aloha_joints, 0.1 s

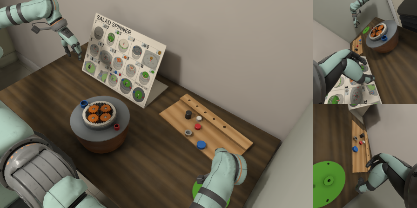R joints 6 67 13 97 98 -75 -18, 468 -497 121, 16 -21 -96, 81 59 1, 24, tips 13 14 90, 13 64 91, 5 37 62. L joints 61 72 -40 106 134 -85 -12, 464 205 227, 0 0 -100, -17 99 0, 24, tips 13 -14 104, 13 -64 105, 6 -36 62. Torso joints 242. Base. Camera -8 -572 878, 54 40 -74, 62 -78 3
[1.073, 1.255, -0.691, 1.849, 2.346, -1.483, -0.201, 0.29, 0.013, -0.014, 0.104, 0.013, -0.064, 0.105, 0.006, -0.036, 0.062, 0.104, 1.162, 0.220, 1.700, 1.716, -1.315, -0.313, 0.29, 0.013, 0.014, 0.090, 0.013, 0.064, 0.091, 0.005, 0.037, 0.062, 0.242, 0.000, 0.000, 0.000]

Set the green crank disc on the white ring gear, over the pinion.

[1.074, 1.254, -0.691, 1.848, 2.345, -1.484, -0.201, 0.30, 0.013, -0.013, 0.105, 0.013, -0.065, 0.105, 0.006, -0.036, 0.063, -0.002, 1.082, 0.243, 1.710, 1.652, -1.244, -0.395, 0.29, 0.013, 0.014, 0.090, 0.014, 0.065, 0.091, 0.005, 0.037, 0.062, 0.242, 0.000, 0.000, 0.000]
